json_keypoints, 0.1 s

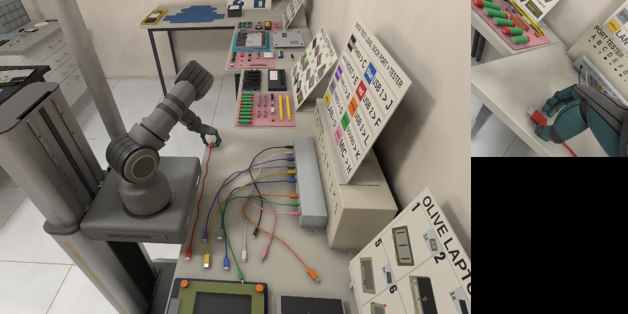R 168 410 17, 0 5 -100, 100 1 0, 23, tips 12 21 104, 20 57 105, 5 57 105. Base. Camera 386 -504 776, -10 74 -67, 100 8 -5
{"arm": {"points": [167.5, 403.7, 137.0, 146.3, 409.5, 17.0, 189.5, 409.9, 17.2], "thumb": [12.4, 21.4, 104.0], "index": [20.1, 57.2, 105.1], "middle": [5.2, 57.0, 105.3]}, "base": [0.0, 0.0, 0.000]}

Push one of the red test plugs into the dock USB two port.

{"arm": {"points": [168.0, 403.5, 131.0, 146.5, 409.5, 11.1, 190.2, 410.0, 11.3], "thumb": [12.5, 21.3, 104.0], "index": [20.1, 57.3, 105.1], "middle": [5.3, 57.3, 105.4]}, "base": [0.0, -0.1, 0.000]}
